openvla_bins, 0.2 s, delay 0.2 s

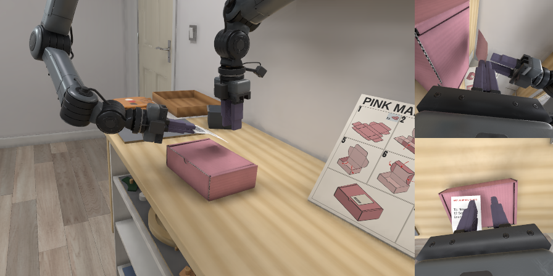R 67 -41 843, 3 92 39, 57 30 -76, 30. L -48 -27 847, 94 13 32, 21 -94 -26, 0. Base. Camera 402, 6 -94 -34

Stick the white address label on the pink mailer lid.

128 128 128 128 128 128 81 134 133 117 128 123 125 0 128 128 128
